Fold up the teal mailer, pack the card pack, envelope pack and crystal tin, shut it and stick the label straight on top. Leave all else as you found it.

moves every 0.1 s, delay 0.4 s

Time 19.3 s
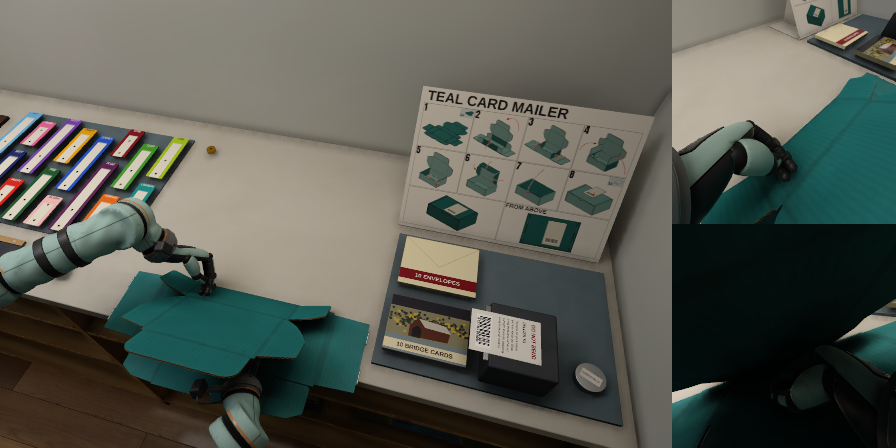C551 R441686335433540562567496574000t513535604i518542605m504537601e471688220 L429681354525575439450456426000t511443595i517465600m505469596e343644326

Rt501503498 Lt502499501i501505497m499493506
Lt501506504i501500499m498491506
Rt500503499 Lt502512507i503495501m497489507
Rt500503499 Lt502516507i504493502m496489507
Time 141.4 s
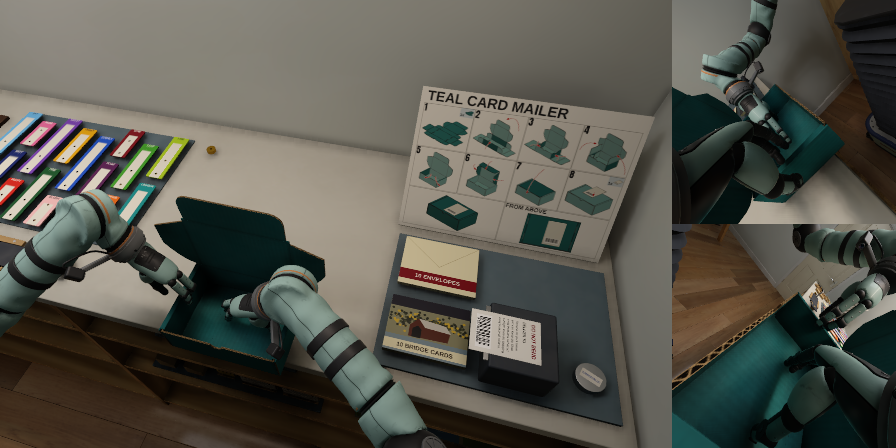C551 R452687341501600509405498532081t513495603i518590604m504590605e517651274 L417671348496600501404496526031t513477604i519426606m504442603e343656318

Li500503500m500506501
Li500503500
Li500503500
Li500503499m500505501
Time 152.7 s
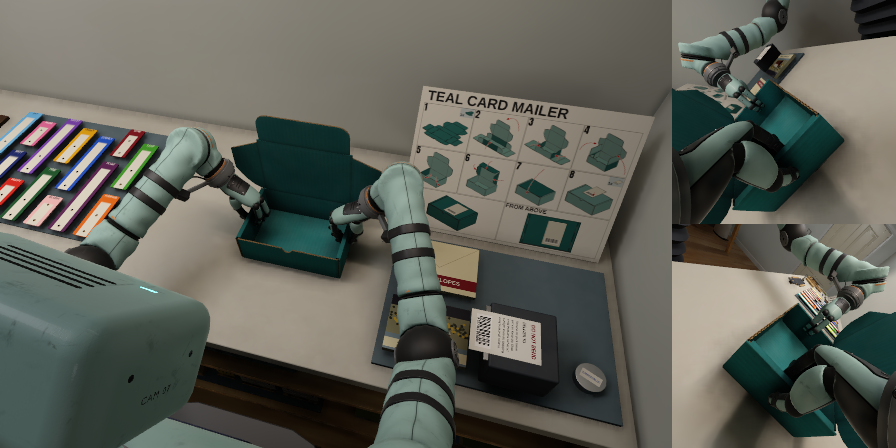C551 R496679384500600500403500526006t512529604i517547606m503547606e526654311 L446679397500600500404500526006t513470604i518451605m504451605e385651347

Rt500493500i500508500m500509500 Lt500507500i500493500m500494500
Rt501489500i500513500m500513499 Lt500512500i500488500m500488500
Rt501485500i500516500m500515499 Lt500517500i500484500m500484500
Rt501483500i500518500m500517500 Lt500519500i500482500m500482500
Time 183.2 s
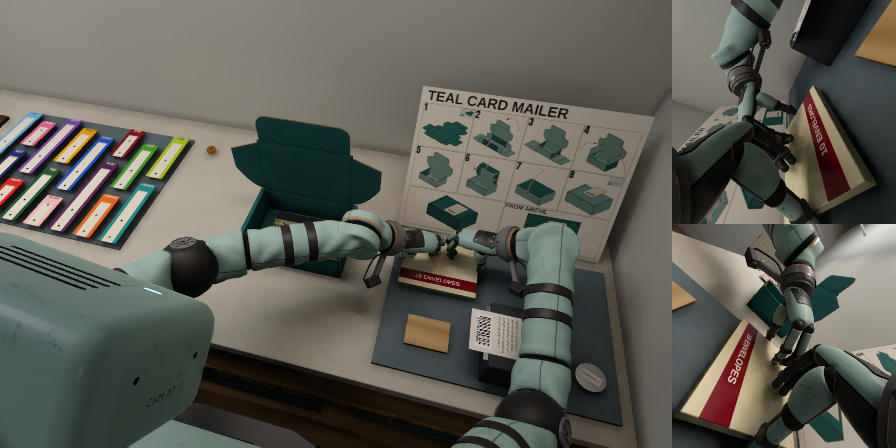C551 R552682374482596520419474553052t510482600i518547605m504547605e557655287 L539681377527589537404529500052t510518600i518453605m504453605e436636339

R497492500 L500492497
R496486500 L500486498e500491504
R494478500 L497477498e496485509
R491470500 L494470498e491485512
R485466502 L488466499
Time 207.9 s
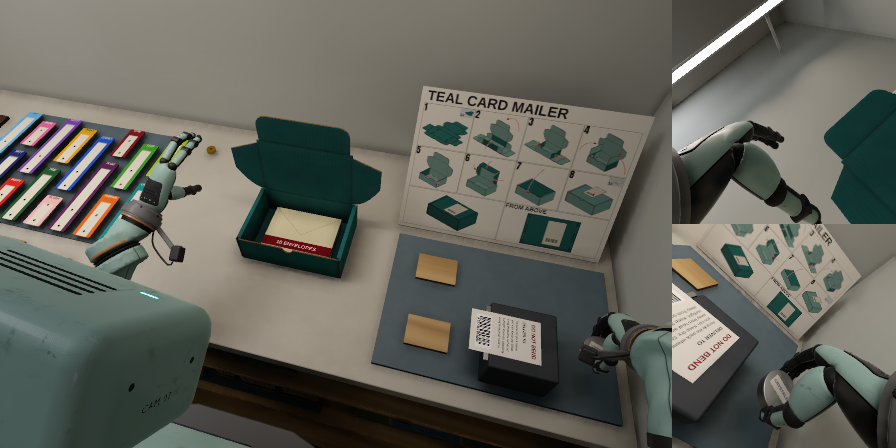C551 R592662319498600494537507593045t513512605i518569605m504569605e574639231 L429632391542534584485594469081t513510603i518411604m504411605e369682303

R448498528501488501500e501503535
R447498528501488501500e498506539
R447499528501489501500e494508543
R447498528501488501500e491509544
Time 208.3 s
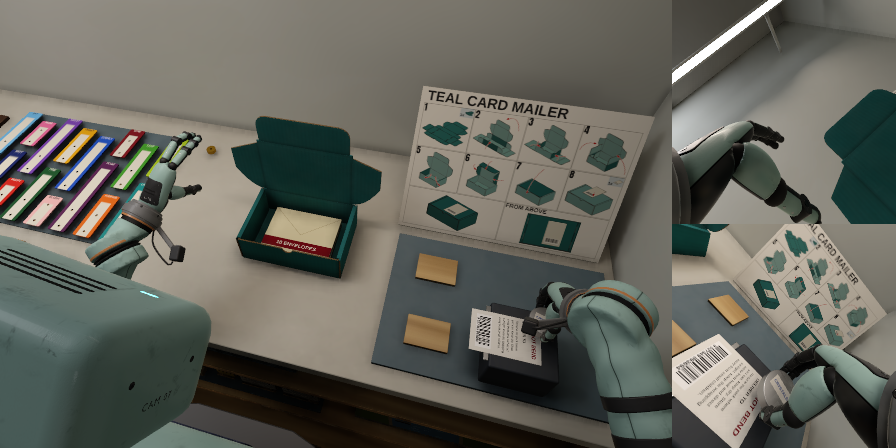C551 R571661332499600493522507597045t513512605i518569605m504569605e576638242 L429632392542534584485594469081t513510603i518411604m504411605e369682303

R448498528501488500500e486511547
R448499528501488500500e482511548
R447499528500488501500e479510547
R447498528500488501500e475509547
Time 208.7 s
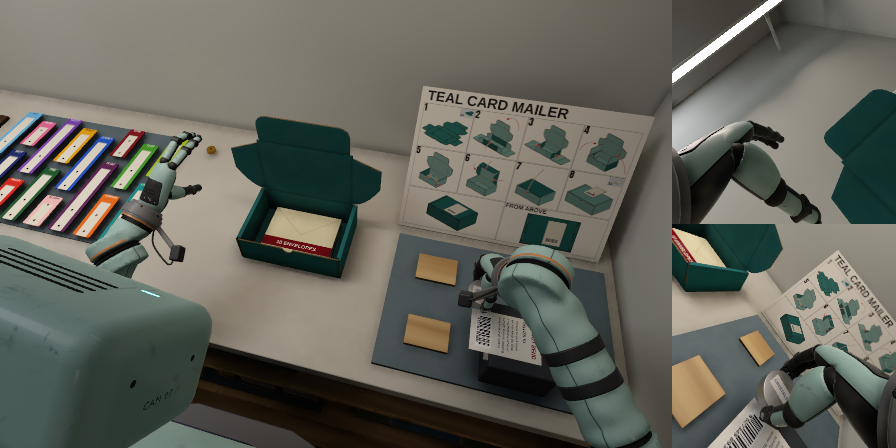C551 R549661345500600493504507600045t513512605i518569605m504569605e575640261 L429632392542534584485594469081t513510603i518411604m504411605e369682303

R447498529501489501500e472507545
R447499528501489501500e469506542
R447499527501488500500e465505540
R448498527501488500500e463502538
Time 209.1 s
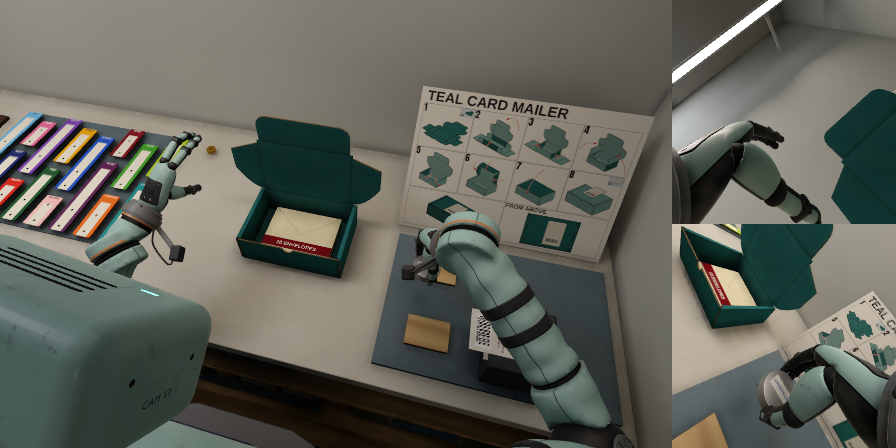C551 R527661358501600492486508599045t513512605i518569605m504569605e567644282 L429632392542534584485594469081t513510603i518411604m504411605e369682303

R448498528501488501500e461500535
R448499528501488501500e459498532
R448500527501489500500e457496529
R450503526502490500500
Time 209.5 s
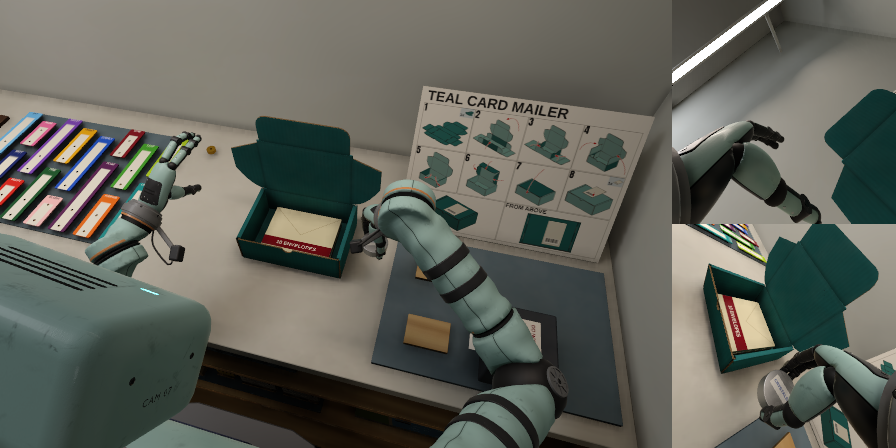C551 R507662370502600492471508595045t513512605i518569605m504569605e557645296 L429632392542534584485594469081t513510603i518411604m504411605e369682303

R457510522502493501500
R466518518501495500500
R478526511
R489530504
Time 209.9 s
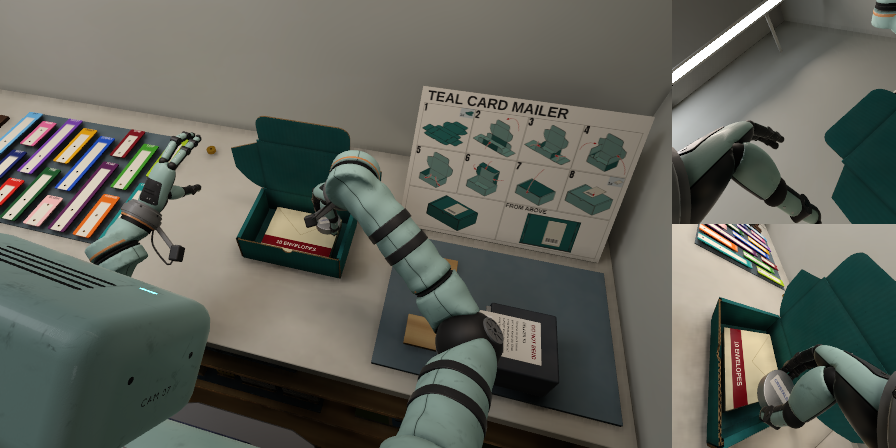C551 R482662385503600493454508588045t513512605i518569605m504569605e535643314 L429632392542534584485594469081t513510603i518411604m504411605e369682302

R496525501
R499519499
R500513498t501508499m500496499
R501509499
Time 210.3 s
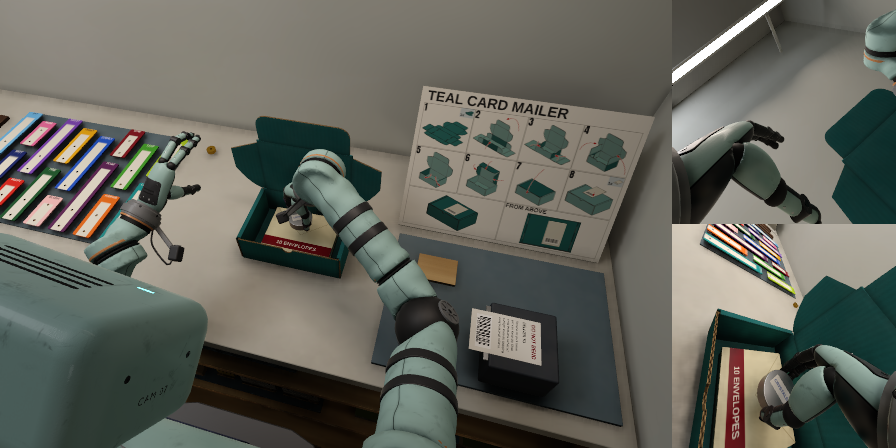C551 R472674391504600493450508586045t513512605i518569605m504569605e525645317 L429632392542534584485594469081t513510603i518411604m504411605e369682302

R501504499
hold
hold
hold
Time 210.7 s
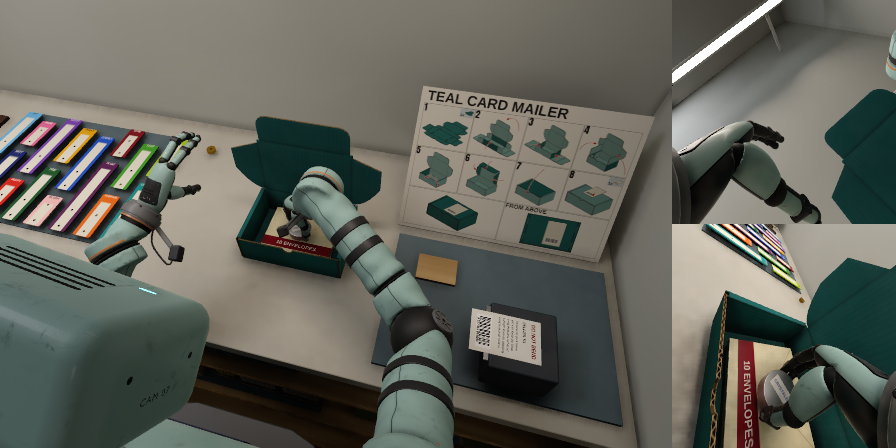C551 R472681392504600493450508586045t513512605i518569605m504569605e524649316 L429632392542534584485594469081t513510603i518411604m504411605e369682302

hold
hold
R502499499
hold
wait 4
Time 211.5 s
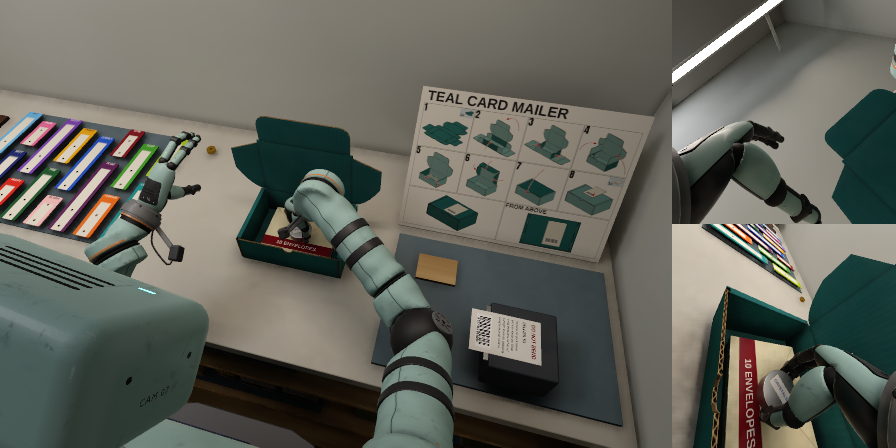C551 R472681392504600494450507586045t513512604i518569605m504568605e524649315 L429632392542534584485594469081t513510603i518411604m504411605e369682302

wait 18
Rt499508499i500495500
hold
hold
hold
hold
hold
hold
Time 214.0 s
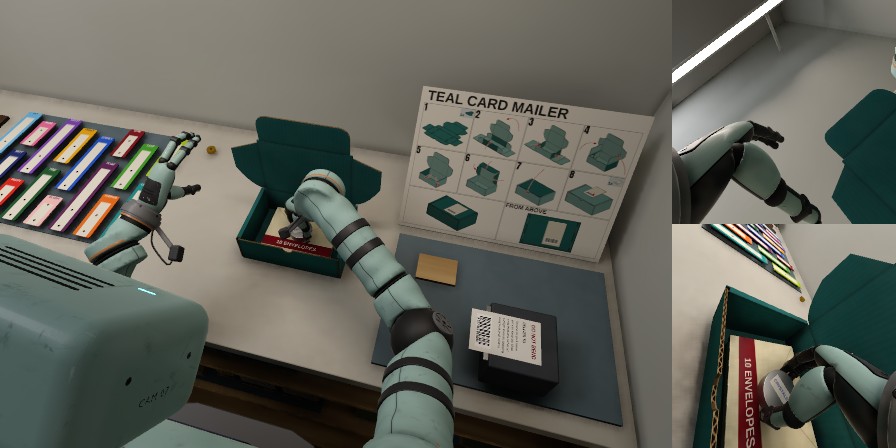C551 R472681392504600494450507586045t512512604i518569605m504569605e524649315 L429632392542534584485594469081t513510603i518411604m504411605e369682302

hold
hold
hold
hold
hold
Rt501509499
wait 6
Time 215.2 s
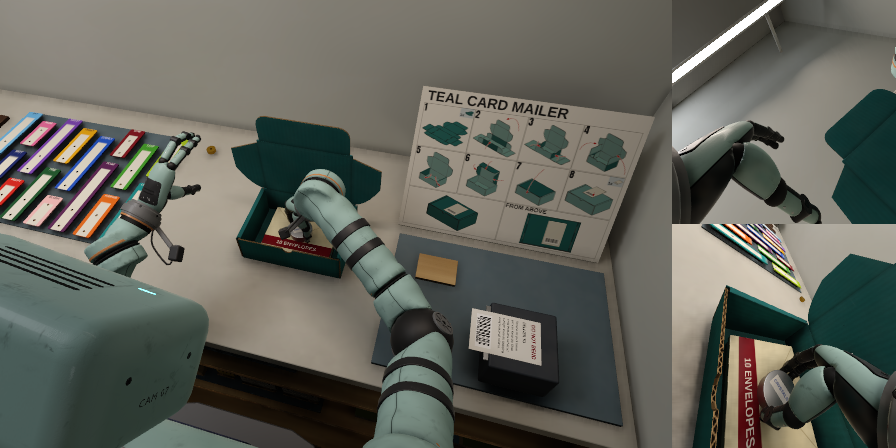C551 R472681392504600494450507586045t512512604i518569605m504569605e524649315 L429632392542534584485594469081t513510603i518411604m504411605e369682302

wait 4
R500498499t501506500i500497500m500498500
Rt500501500i500499500m500499500
R500497498t500499500i500501500m500501500
Rt500499500i500502500m500502500
R501496499t500498500i500502500m500502500
R501493499t500498500i500503500m500503500 L502498499
R502483496t500497500i500503500 L508498501
R506472491501500501500t500497500i500502500 L516498503
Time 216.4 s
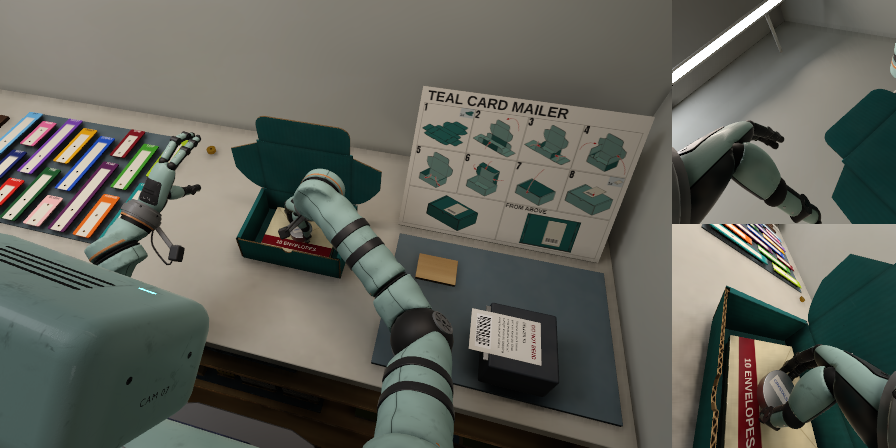C551 R472681391504600494450507586047t512510605i518570605m504569605e524649315 L429632392542534584485594469081t513510603i518411604m504411605e369682302

R517469484502502501500 L531498507
R530472478504506502500 L545497511501500500500
R541482473507511504500 L553496513
R546493469509514505500 L553496514501501500500
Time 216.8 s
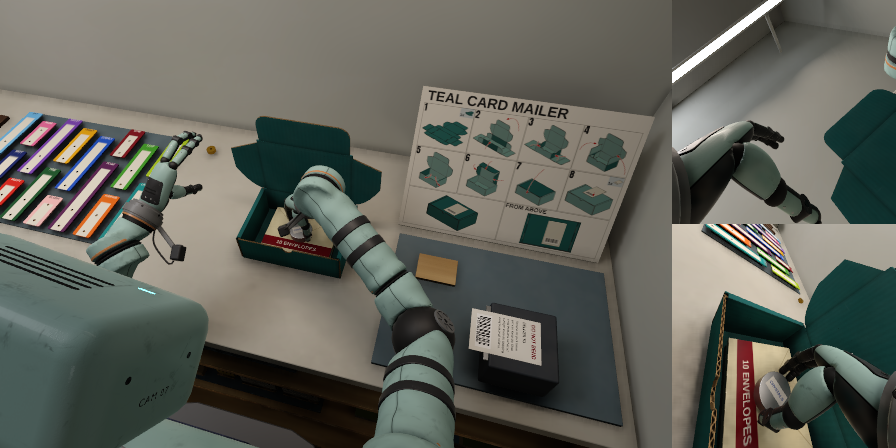C551 R473677391504600494450507586052t512508605i518572605m503572605e525648316 L430632392542534584485594469081t513510603i518411604m504411605e371682303

R542501471509513505500e534523459 L546498517502501499500
R534506476508511504500 L536499522502500499500
R519513487504507502500 L527501526502500499500
R505517496501503500500 L519502528503500498500e520487516
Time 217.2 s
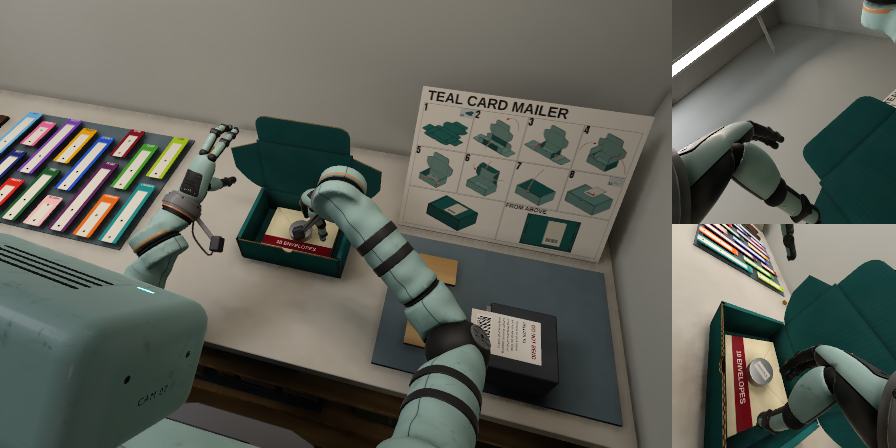C551 R486666381499600504461497592054t512506605i518573605m503573605e543652304 L451631398543533584485594470081t513510603i518411604m504411605e394682310

R499512499 L512504522e512490513
L506505513501500499500e507495507
Ri500499500 L502506506e504499502
L501506504e502500500
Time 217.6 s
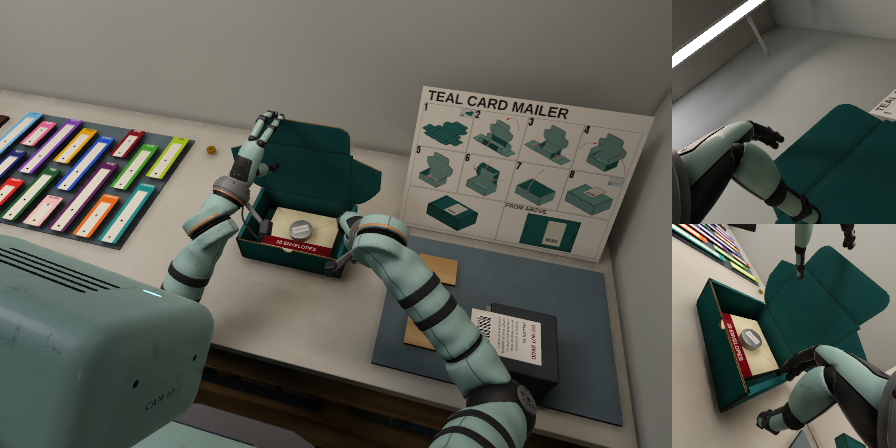C551 R498670373496599514474486596054t512506605i518573605m503573605e549659291 L467631408543530585486596474081t513510603i518411604m504411605e407678315

Ri500498500 L500505506502500500500e504498500
L500505508503500499500e509497499
Ri500497500 L501506507503500498500i500504502e512498497
L501507505504499498500i499505502
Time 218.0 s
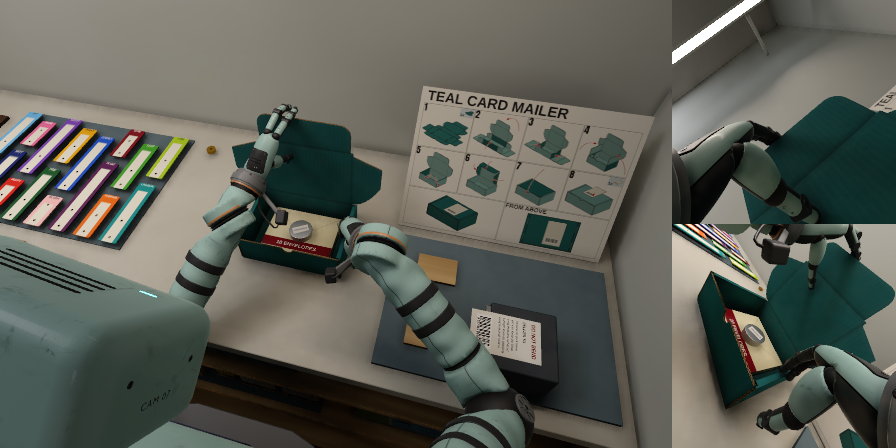C551 R498672372496599515475485596055t512506605i518574605m503573605e549660291 L471634413544527586488596475081t513510603i518410604m504411605e410677317

L499509499504499498500i499507503
Ri500496501 L497511493503500499500i499509504
L496516490502500499500t501501499i500512505m500503501
L495521489i500516506m500507502
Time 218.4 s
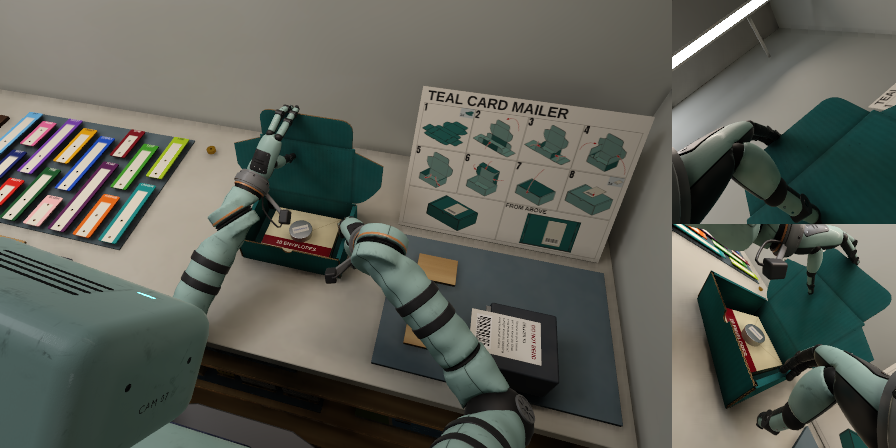C551 R498672372496599515475485596055t512506605i518575605m503573605e549660291 L471636415545523587490597480081t513510603i518405602m504410605e414676315

Ri500495500 L495525488498499501500t500501500i500522509m501512503
Ri500494500 L495527489495499503500i499527511m501517505
L494518489489500506500t500500501i499523508m501512503
Ri500495500 L492511488482500508500i499517505m500504501e452507512
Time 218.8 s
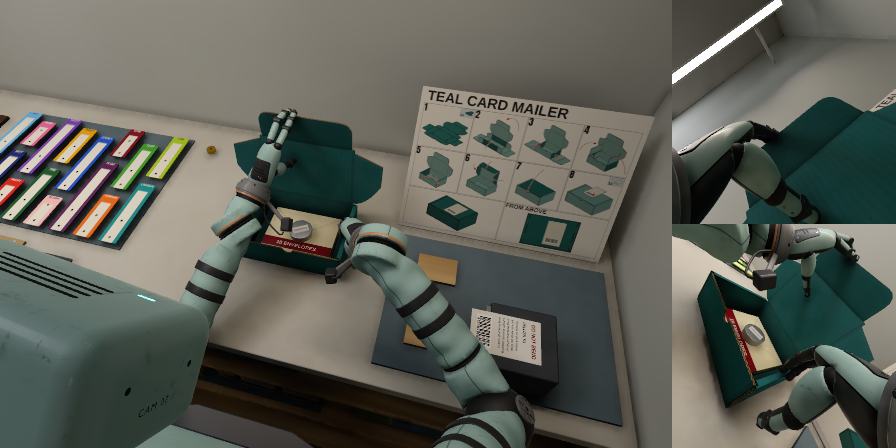C551 R498672372496599515475485596055t512506605i517575605m503573605e549660291 L471638411545517587493599485081t513510603i518397597m503399602e416678309

L490508487476500510500m500498499
Rm500501500 L491508487471500513500i500505501m500495499e452489537
Ri500495500 L494509489468500516500i499502500e469480542
Rm500502500 L495507490469500515500i499500500e491481534
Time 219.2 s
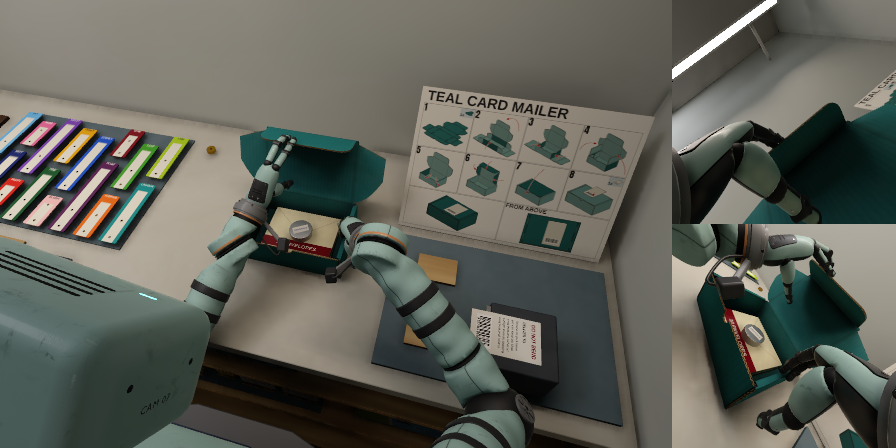C551 R498672373496599515475485595054t512506605i518573605m503572605e549660291 L468648406543530585486595473081t513511603i518418606m504415607e404682307

L491501480480501510500i499500500e499494511
Ri500495501 L486496468i500497499m499503500e496506490
L483493465499501502500i500493498e491510483
L482493468502504503500i500492497m499504500
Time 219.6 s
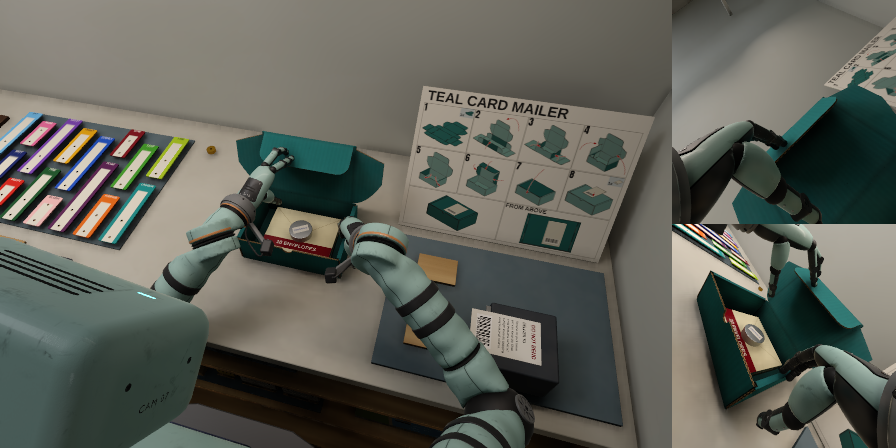C551 R498672373496599515475485596054t512506605i518573605m503572605e549659291 L465652400532570564469572437081t513511603i518420607m504409605e392676323

Rm500499500 L480495482509514510500
L477496497517524517500m500502501
Ri501494500 L476497506522531521500i501496499m500500501
L476497510524534523500m500499500
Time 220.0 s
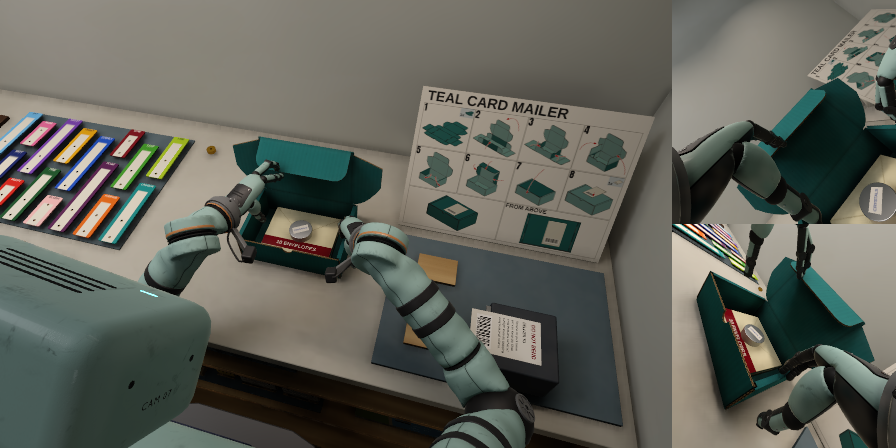C551 R498672373496599515475485595055t512506605i517573606m503574605e549660291 L459651389528578556464563431081t513511603i517419607m504409605e390678319

L477497510522532520500
L480497508519529518500
Ri500497500 L484496507516525516500
Ri499498500 L487496507512518511500
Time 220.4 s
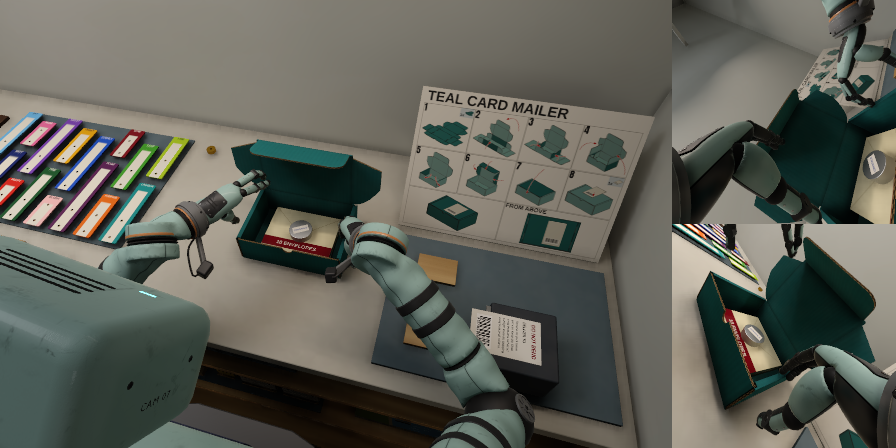C551 R498672373496599515475485595054t512506605i518572606m503573605e549660291 L449649387532568566427562471081t513511603i518414605m503411606e353661327

L488496506509512508500
Ri499499499m501500501 L488496505508510507500e510427512
L489497504508510507500e512447508
Ri500499499 L492498502507511508500e511465506
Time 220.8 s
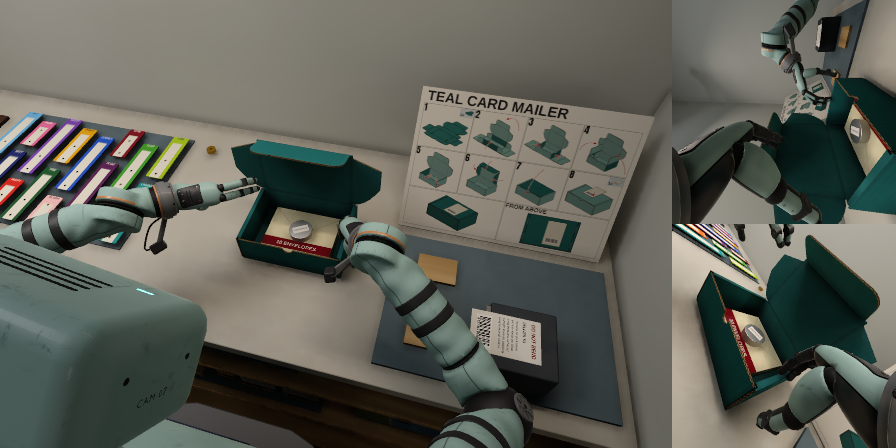C551 R498672373496599515475485596053t512506605i519571606m503573605e549660291 L442649391544558568412542521081t513511603i518411604m503410605e337621335

Ri499500500 L492499502507511509500e510476504
L489498505510516511500
L485498508515522515500
L488498506512517513500
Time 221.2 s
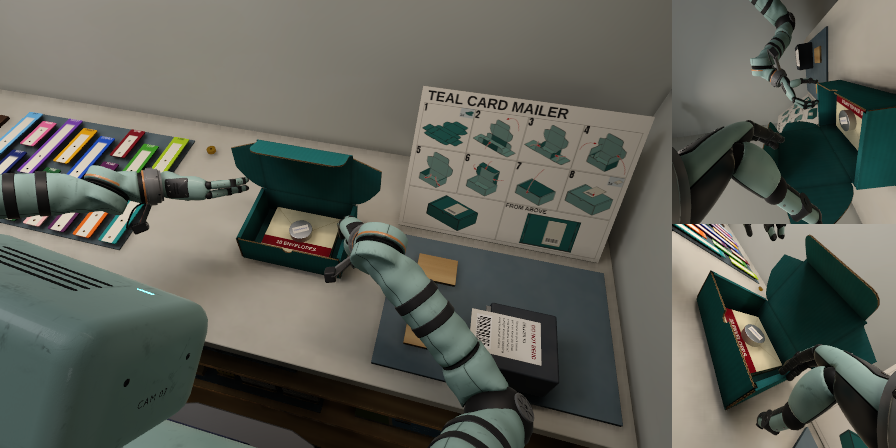C551 R498672373496599515475485596054t512506605i518571605m503573605e549659291 L437647394549553569413529540081t513511603i518411604m503410605e340597338

Rm501500501 L494499503506508507500
Ri499500501
L500499499500501501500
hold
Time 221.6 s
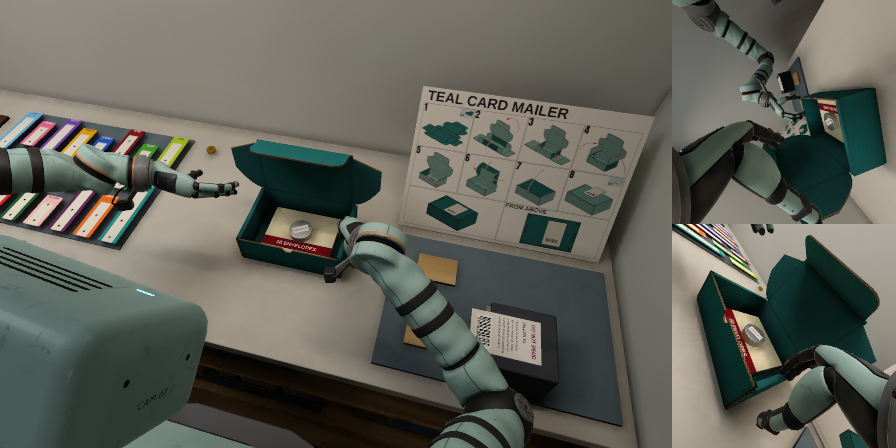C551 R498672373496599515475485596054t512506605i518572605m503573605e549659291 L432647397558550564424505565081t513511603i518411604m503410605e345588340

Rm501499501 L501498500
Ri500500499 Lt500496501i500501500m500502500
L503501506t500489501i500506501m500507500
Ri500501499m501499501 L507505514t500484501i500512501m500513500
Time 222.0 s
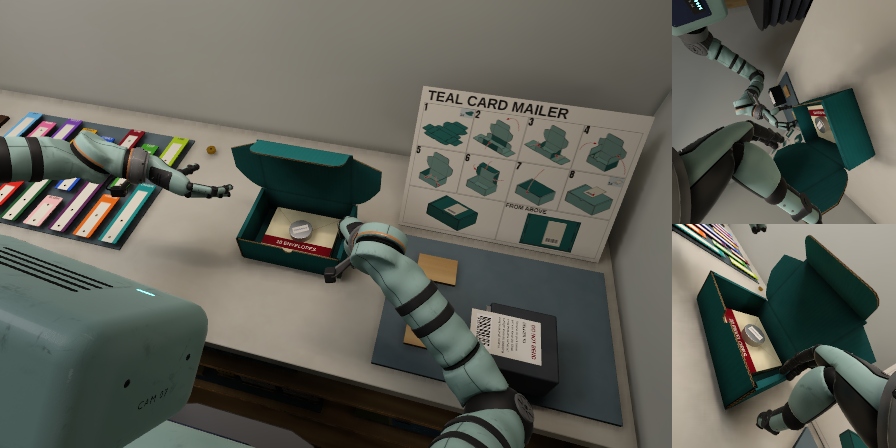C551 R498672373496599515475485596054t512506605i518572606m503573605e549659291 L431647397559550563427500568081t513511603i518411604m503410605e346587340

L512509525i500513500m500513500
L516512536t500495500i500505500m500505500
L519510539t500498500i500504500m500505500
L519506536501499500500
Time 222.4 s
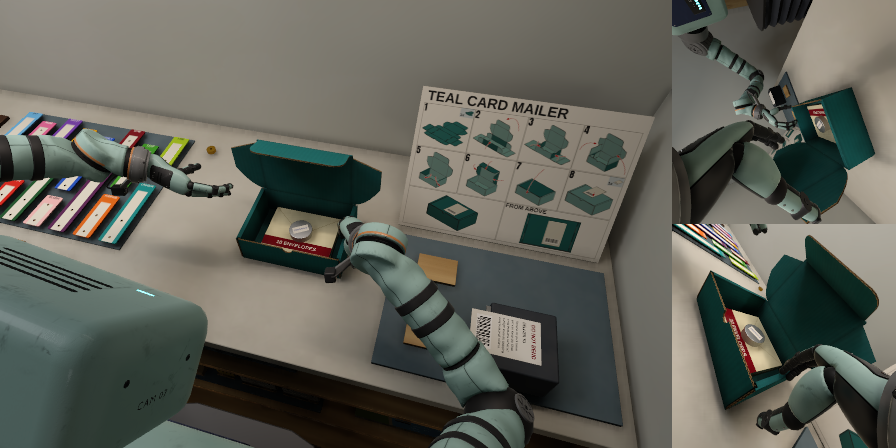C551 R498672373496599515475485596055t512506605i518573605m503573605e549659291 L432648399559550563427500568076t513504604i518416605m503415605e348589343

Rm500499501 L520502521500496499500e525509514
L522499503499492498500e510503505
L518497493499488496500e498502500
L512497490498484495500e489505496
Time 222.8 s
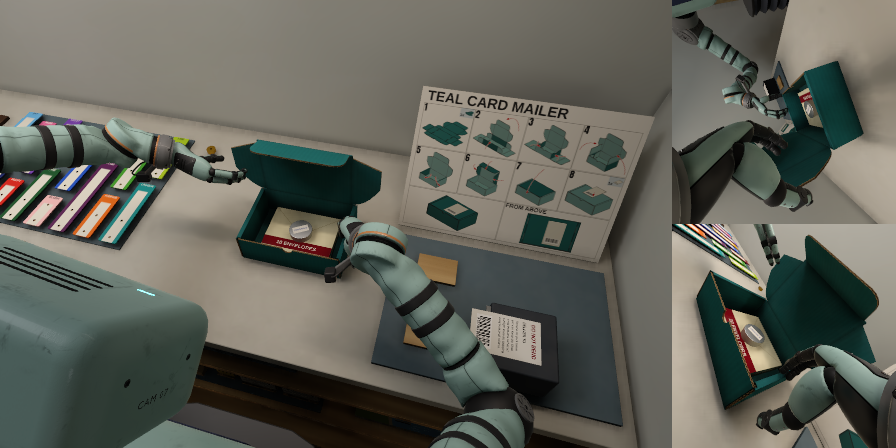C551 R498672373496599515475485596055t512506605i518573605m504573605e549659291 L440653415559551562427501569057t513495604i518425605m503425605e363596353

L510497490496481494500e483515494
L513498489496480492500t500498500
L517499487497479492500t500496500
L518499486497477492500t501491501i500504500m500502500e489578490
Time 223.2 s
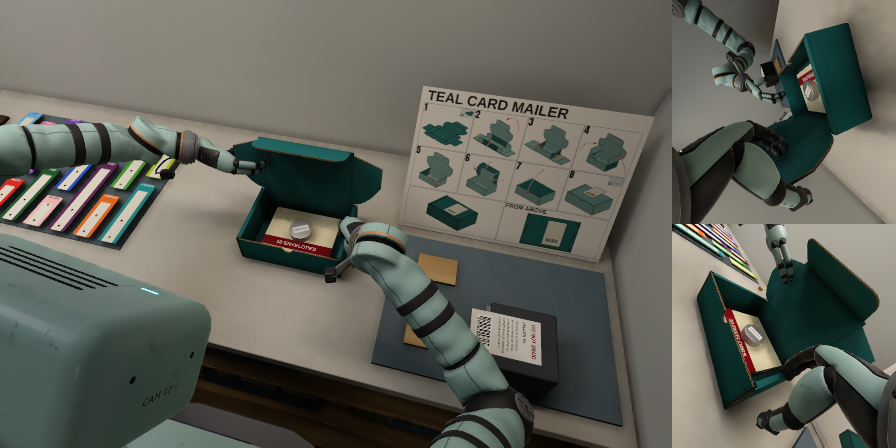C551 R498672373496599515475485596055t512506605i518573605m504573606e549660291 L448653417552550569418505558056t513495604i518427606m503427605e362597353

L516497487497477491500t501486500i500507500m500504500e503582489
Rm501501500 L516496490499476491500t501497501i500499500m500500501e517575490
L516497492500477491500t501501500i500497500m500498500
Rm501502501 L513497493500480491500t501504500
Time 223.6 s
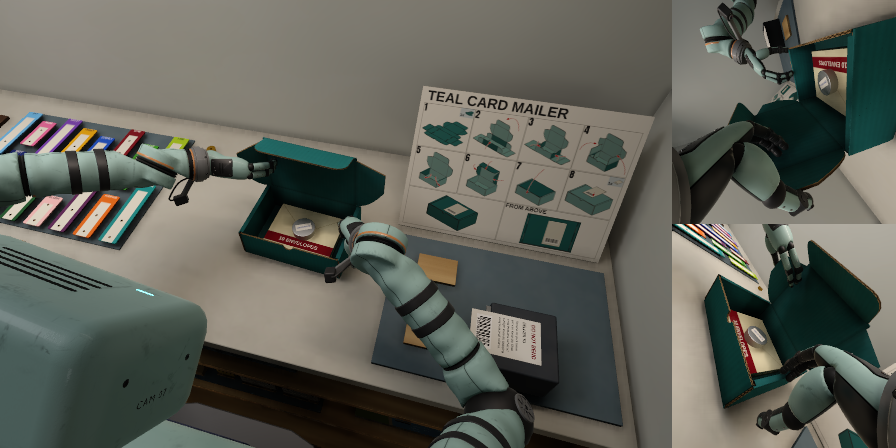C551 R498672373496599515475485596054t512506605i518573605m503571605e549659291 L453653412533550580406517529058t512498604i518427606m503427605e355618350

Rm501502501 L499498492501496498500
L482500492503516506500t502500500
R499499499 L468501487502523508500
R499494499m501502501 L463500480501520507500
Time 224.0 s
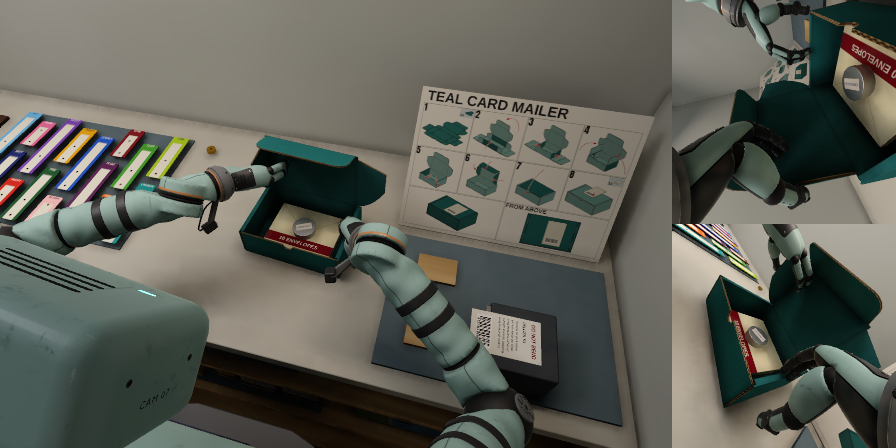C551 R498672373496599515475485596054t512506605i518573605m503572605e549660291 L459652408512551585405529496054t512494605i518428606m503428605e364645346

R502485500502496498500 L470502479492508502500t500499500
R505476500506491495500m500501500 L481507481479492496500
R509476501513481490500m499500500 L491511484469480493500
R511481503520470485500m499499500 L496513487464474491500
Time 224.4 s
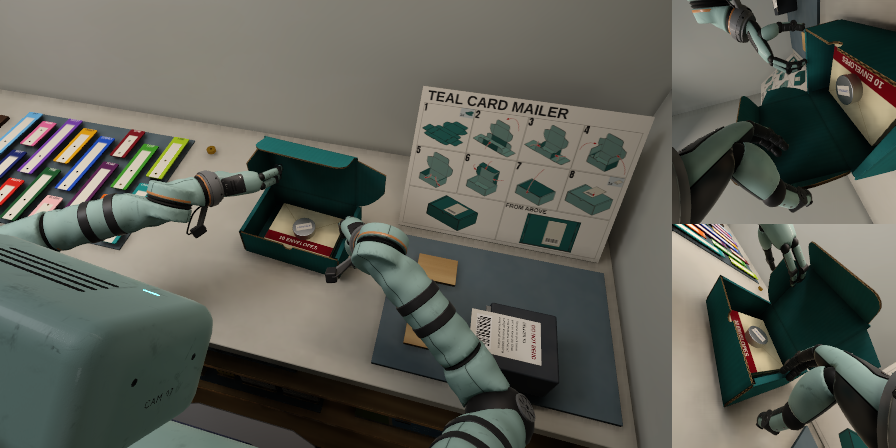C551 R498672373496599514475485596054t512506605i518573605m503572605e549660291 L452652404522550584404523512056t513495604i518427606m503427605e352633344

R512485505525464482500 L498513488462471491500
R513486505526462481500e519490483 L497514488462470491500
R513486505526463481500 L497515489466473492500
R513486506527463482500 L497516492471477493500
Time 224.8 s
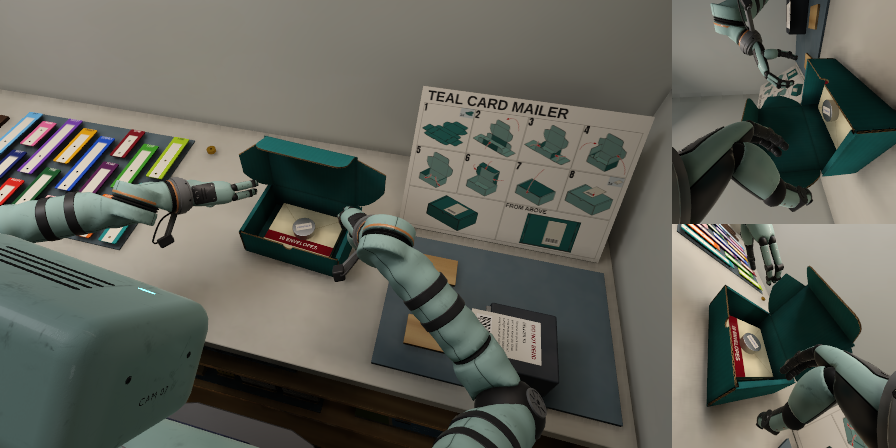C551 R501663374504596528452477585055t512506605i518573605m504574606e556654289 L442657395517575564405530491055t513495604i518427606m503427605e344627341

R514487506526463482500e510489497 L497518495482485495500
R514487507525464482500e501496503 L499520497493494498500
R510489506520472486500 L500514498
R506492503513483491500 L499504499
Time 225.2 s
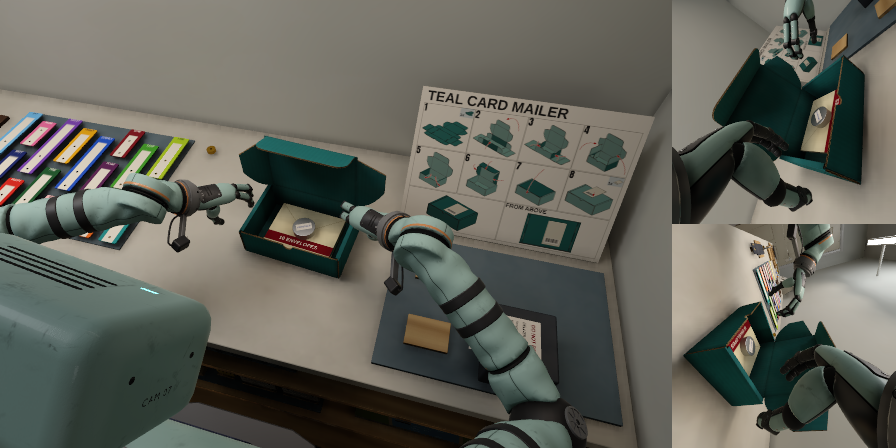C551 R506656377503576565409475533055t512506605i518573605m503573606e564648283 L440665389509598520424520438055t513494604i518427606m503427605e348629343

R503496501507491495500
Lm500501501
hold
hold
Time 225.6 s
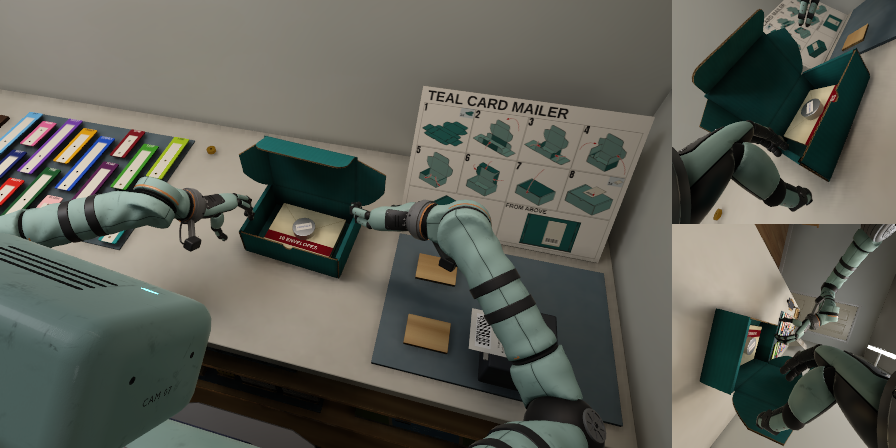C551 R511651381483553583402496482055t512506605i518573605m503573606e564647285 L440672388510599510431514429055t513494604i518427606m503427604e349632343

hold
Lm501502501
hold
R499499500
Li499501499m500502501
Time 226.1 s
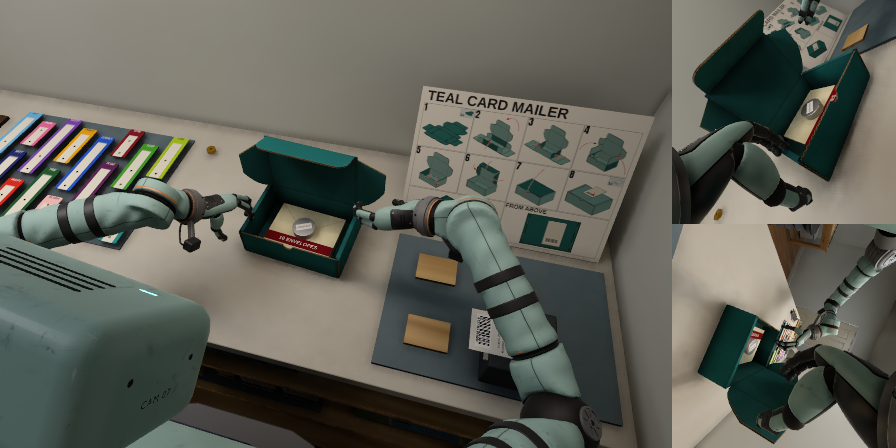C551 R512650381480550584403500477055t512506605i518573605m503573606e564647285 L440672388510599510431515429055t513494604i518427605m503426605e349632343

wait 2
R500500507500503500500 Lm500502501
R500503517500507500500 Li500500501
R501504523500506500500
R502503527500504500500
R502502527 Lm500503501
